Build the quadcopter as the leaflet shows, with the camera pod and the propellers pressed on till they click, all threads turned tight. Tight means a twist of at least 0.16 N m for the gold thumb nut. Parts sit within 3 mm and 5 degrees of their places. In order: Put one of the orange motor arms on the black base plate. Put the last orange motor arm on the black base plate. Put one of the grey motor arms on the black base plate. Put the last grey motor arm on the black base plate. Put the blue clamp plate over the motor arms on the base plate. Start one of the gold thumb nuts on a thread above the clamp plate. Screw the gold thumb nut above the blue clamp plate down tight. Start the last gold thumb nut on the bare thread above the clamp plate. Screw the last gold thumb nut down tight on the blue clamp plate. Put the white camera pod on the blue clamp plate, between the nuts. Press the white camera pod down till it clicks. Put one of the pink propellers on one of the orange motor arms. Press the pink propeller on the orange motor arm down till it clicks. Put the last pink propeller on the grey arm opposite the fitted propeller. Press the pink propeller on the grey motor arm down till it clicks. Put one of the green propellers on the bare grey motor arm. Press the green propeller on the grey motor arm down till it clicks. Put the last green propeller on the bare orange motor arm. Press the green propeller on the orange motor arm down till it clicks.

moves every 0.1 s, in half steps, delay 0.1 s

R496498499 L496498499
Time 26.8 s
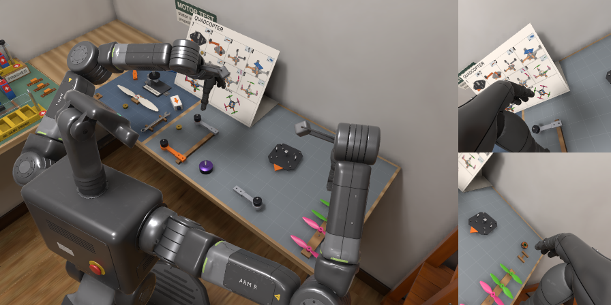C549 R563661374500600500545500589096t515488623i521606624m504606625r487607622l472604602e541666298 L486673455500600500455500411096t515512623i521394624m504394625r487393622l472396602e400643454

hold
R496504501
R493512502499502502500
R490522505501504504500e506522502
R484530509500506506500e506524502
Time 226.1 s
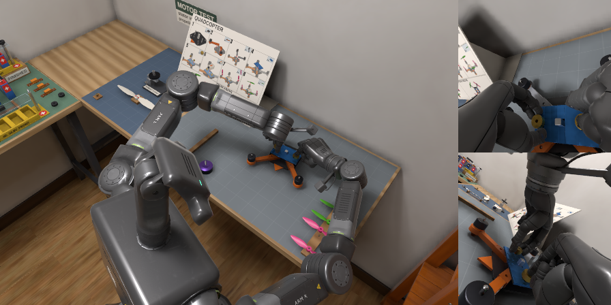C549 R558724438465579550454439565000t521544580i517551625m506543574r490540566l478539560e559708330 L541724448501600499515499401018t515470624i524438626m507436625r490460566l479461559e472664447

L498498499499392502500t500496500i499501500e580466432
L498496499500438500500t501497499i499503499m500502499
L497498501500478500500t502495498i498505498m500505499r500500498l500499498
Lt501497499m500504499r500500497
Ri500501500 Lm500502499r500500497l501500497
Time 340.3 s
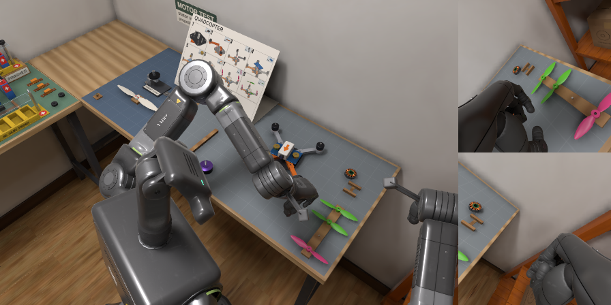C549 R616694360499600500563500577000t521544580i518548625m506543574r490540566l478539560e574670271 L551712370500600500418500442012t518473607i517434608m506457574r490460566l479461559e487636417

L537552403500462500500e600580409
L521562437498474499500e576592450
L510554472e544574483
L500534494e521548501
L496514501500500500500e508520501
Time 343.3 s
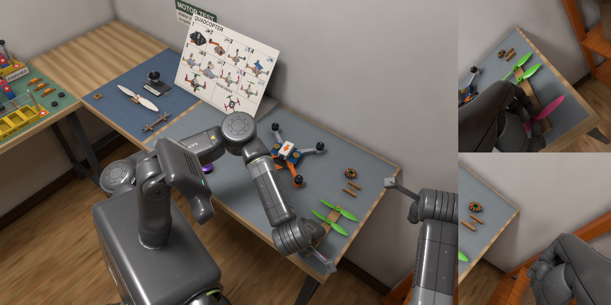C549 R616693360499600500563500577000t521544580i518548625m506543574r490540566l478539560e574669271 L556730356500600500430500428003t518467606i519441608m506457568r491460560l479460554e505668409

L499460502m500500497r499499498
L497464501m500499498l500499499
L497478501
L497490501m500499499r500499499l500499499
hold
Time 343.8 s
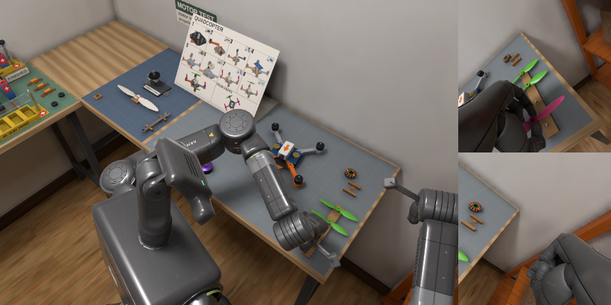C549 R616693360499600500563500577000t521544580i518548625m506543574r490540566l478539560e574670271 L556723356500600500430500428003t518467606i518442608m506456565r490459558l479459552e505666409

hold
hold
hold
L496496501
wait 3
L499470504
L500440513501502498500
L507422541501508498500
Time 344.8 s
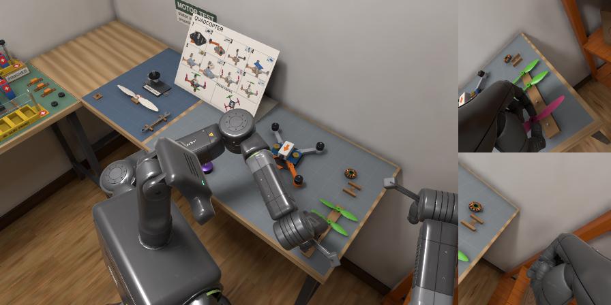C549 R616694360499600500563500577000t521544580i518548625m506543574r490540566l478539560e574670271 L556721356499600500430500428003t518467606i518442608m506455564r490458557l478459552e504665410

L514426572500514500500
L521444602498518499500e449476576
L526462618498520499500
L526478623500522500500
L528484623500522500500i501506497r500499500
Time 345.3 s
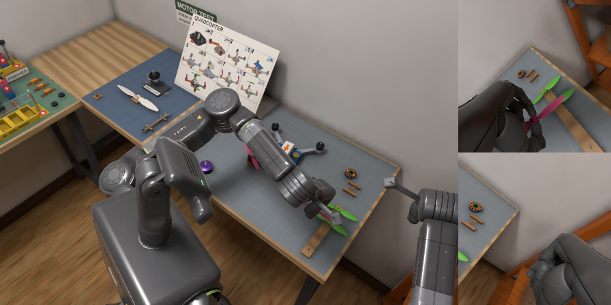C549 R616693360499600500563500577000t521544580i518548625m506543574r490540566l478539560e574669271 L560706375500600500422500437003t518467606i518442608m506455564r490458557l478459552e494659424

L529486622501522498500i501506496m500500499r500499499
L529490622501522498500l500499499
L526496623500522500500
L526500625500522500500e459524541
L527506625501524498500e466522533
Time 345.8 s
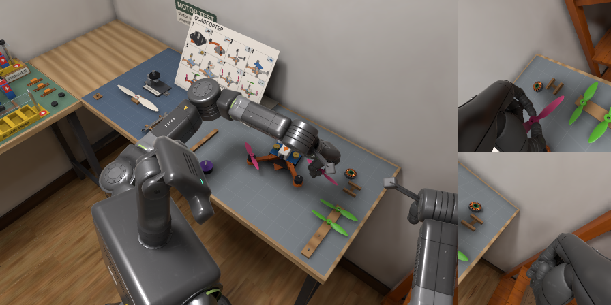C549 R616694360499600500563500577000t521544580i518548625m506543574r490540566l478539560e574670271 L569703409499600499411499455003t518467607i518442608m506455563r490457556l478458551e479665442

L527510625501524498500
L527512621501522498500
L527518621501522498500
L525528614501522498500
L522540603501518498500
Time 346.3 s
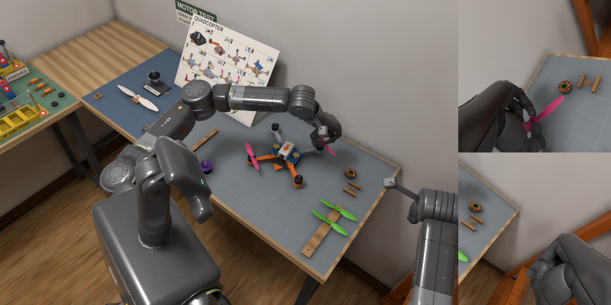C549 R616693360499600500563500577000t521544580i518548625m506543574r490540566l478539560e574670271 L577707440500600499404500473003t518467607i518442608m506455563r490457556l478458551e476673446

L514548566503512499500
L506546532503506499500
L499528508
L497510501
hold
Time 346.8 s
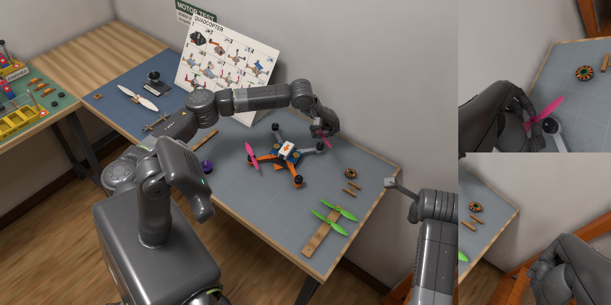C549 R616694360499600500563500577000t521544580i518548625m506543574r490540566l478539560e574670271 L580717452500600500402500480003t518467607i518442608m506455563r490457556l478458551e477678446

hold
hold
hold
L497510497500504500500
L497522495500506500500
L497528495500506500500e500510500
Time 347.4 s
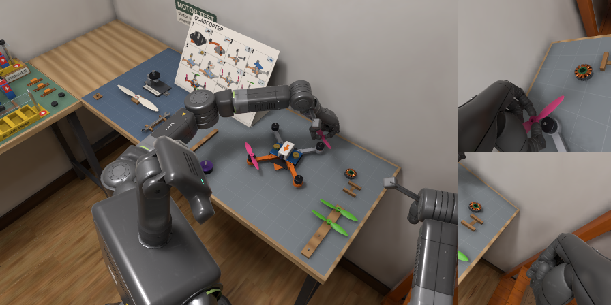C549 R616693360499600500563500577000t521544580i518548625m506543574r490540566l478539560e573670271 L579719451500600500402500482003t518467607i518442608m506455563r490457556l478458551e477679446

L499524496500506500500
L499516497
L499510497
L496506499
L496506499
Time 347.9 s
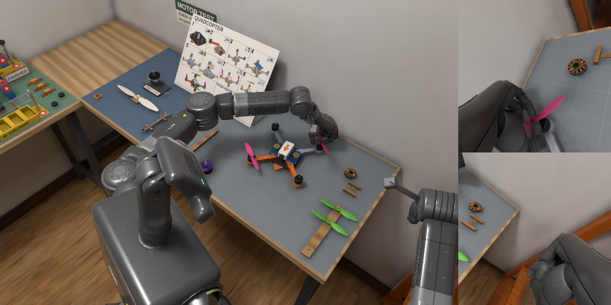C549 R616694360499600500563500577000t521544580i518548625m506543574r490540566l478539560e574670271 L580724451500600500401500485003t518467607i518442608m506455563r490457556l478458551e477681446

L496504501
L498506499
L498504499
L498502499
hold
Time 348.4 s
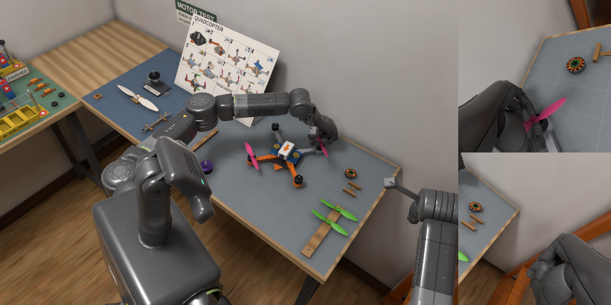C549 R616694360499600500563500577000t521544580i518548625m506543574r490540566l478539560e574670271 L580725451500600500401500485003t518467607i518442608m506455563r490457556l478458551e477682446

hold
Lt500498500i501503499
Lt500500501i500500501
Lt500501500i500499500
Lt500502500i499498500
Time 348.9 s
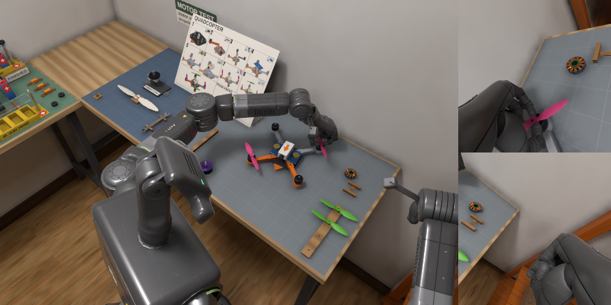C549 R616693360499600500563500577000t521544580i518548625m506543574r490540566l478539560e574670271 L580725451500600500401500485004t518468607i519442608m506455563r490457556l478458551e477682446

Lt500503500i499497499
Lt500503500i500497500
Lt500504500i500496500m500500501
hold
Lt500501500m500501503r500501502l500501501
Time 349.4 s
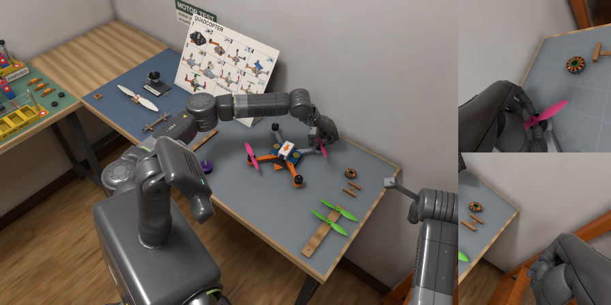C549 R616694360499600500563500577000t521544580i518548625m506543574r490540566l478539560e574670271 L580726451500600500401500485011t518472607i518437608m506455564r490457556l478458551e477682446

Lt500499500i500499500m500501505r500501504l501503503
L497492501i499499500m500501507l500501504
L497482501m500500506r500501506l500501503
L502476501m500500505r500501505l500499504
L509478499r500501505
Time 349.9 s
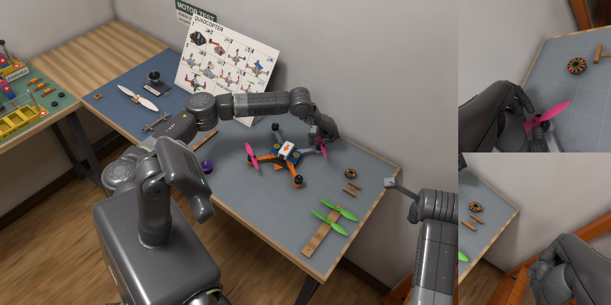C549 R616693360499600500563500577000t521544580i518548625m506543574r490540566l478539560e574670271 L580723451500600500401500485011t518472607i517435608m506457572r490459563l478460556e478681446

L515486501r500500502l500500502
L518494502r500500501l500500501
L514502503
L506508500l501500501
L500512500l501501502
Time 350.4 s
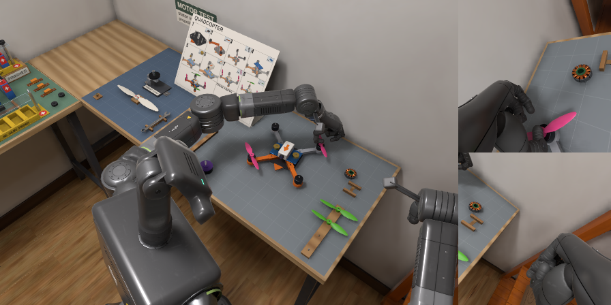C549 R616694360499600500563500577000t521544580i518548625m506543574r490540566l478539560e574670271 L584722451500600500401500485011t518472607i517435608m506457574r490460566l478460558e482681443

L496514499
L496516499t499499500
L496522501
L497528501
L499534502
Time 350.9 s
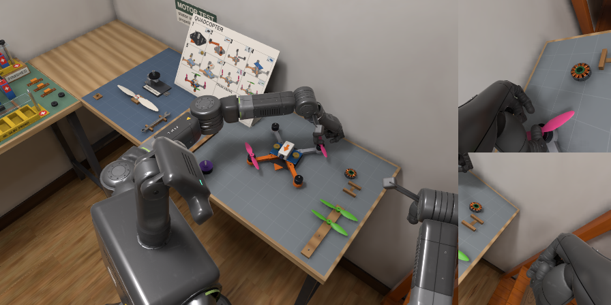C549 R615693360499600500563500577000t521544580i518548625m506543574r490540566l478539560e574670271 L584724451501600500401501485010t517471605i517435608m506457574r490460566l479461560e482682442

L499538502
L499538502
Lt501502504
L501536504
Lt502503506
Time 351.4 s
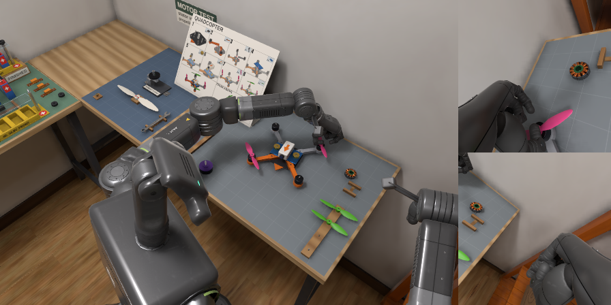C549 R615693359500600500563500577000t521544580i518548625m506543574r490540566l478539560e574670272 L583724451501600500401501485008t517469603i517435608m506457574r490460566l479461560e482683442

hold
Lt501504507
L501538503t501505507
L501544503t501505508
L501548503t501506508
L501550503
Lt502506508
hold
Lt502507509
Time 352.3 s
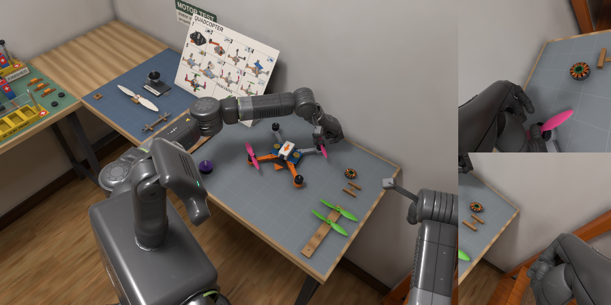C549 R615693359500600501563500577000t521544580i518548625m506543574r490540566l478539560e574670271 L583724451501600500401501485008t517469603i517435608m506457574r490460566l479461560e482683442

Lt503507509
L501540504
L499522504t503507509
L499508504t503508509
L497498501
L496492501
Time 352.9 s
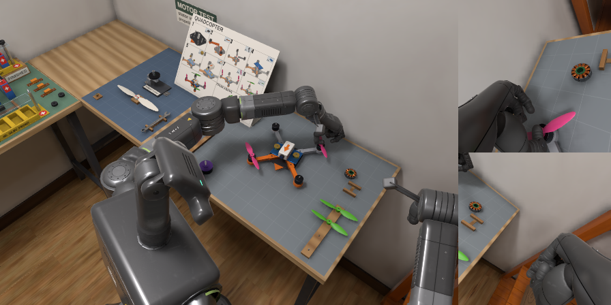C549 R616694360499600500564500577000t521544580i518548625m506543574r490540566l478539560e574670271 L584723451499600500401499485011t518472609i517435608m506457574r490460566l479461560e483682442

L494486498e499488502
L492474497e497482501
L494458500t500502500
L496450501t498496495
L498456499t498494494
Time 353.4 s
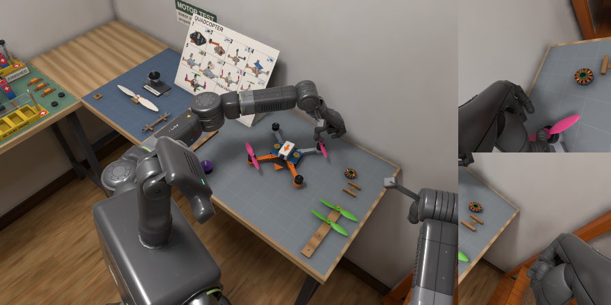C549 R616693360499600500563500577000t521544580i518548625m506543574r490540566l478539560e574670271 L584717451500600500401500485016t520477612i517435608m506457574r490460566l479461560e482678442

L498468499
hold
hold
hold
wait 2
R481498475500504500500 L493496470500492500500t500501500i500499500
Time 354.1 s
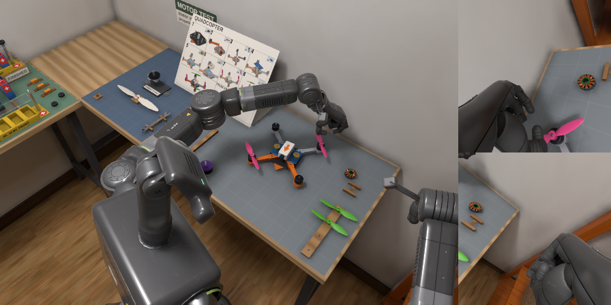C549 R616693360499600500563500577000t521544580i518548625m506543574r490540566l478539560e574670271 L584712451500600500401500485011t518472607i517435608m506457574r490460566l479461560e483675441

R463498447500508500500 L488492435500482500500
R446496416501514498500 L484488397500474500500i500499500
R435498400500518500500 L480486377500468500500e503470492
R429498392500520500500 L479490368500464500500e517466480
R429500392499518502500 L480494366498462499500e529472470
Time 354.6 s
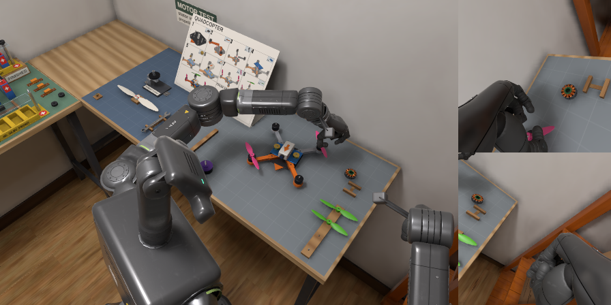C549 R606693345500600501570499572000t521544580i518548625m506543574r490540566l478539560e569671256 L581710433500600500405500469012t518472607i517434608m506457574r490460566l479461560e481672442

R429500392497518501500 L480502366498462499500e542476457
R427498391497520501500 L481504367498462499500
R426498393499520502500 L480508366499462502500
R433498399499518502500 L479516368499462502500
R447498419499514502500 L481532380500466500500
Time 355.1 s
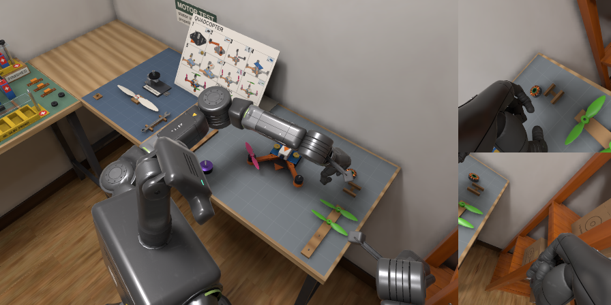C549 R589693318501600501581499559000t521544580i518548625m506543574r490540566l478539560e555676232 L577711400500600500420500440012t518472607i517434608m506457574r490460566l479461560e491666431

R460498442497510501500 L485550396498470499500e553512425
R477498469 L489560433498480499500
L493556470500490500500
L496536494
L496514501
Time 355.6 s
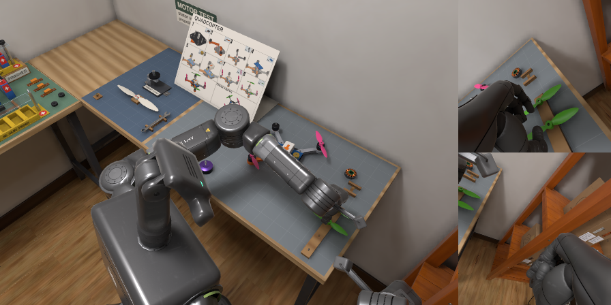C549 R581693305500600500585500552000t521544580i518548625m506543574r490540566l478539560e545679223 L574722378500600500434501425012t518472607i517434608m506457574r490460566l479461560e502669417

hold
hold
hold
L500516500e505524497
L503536499e507546498
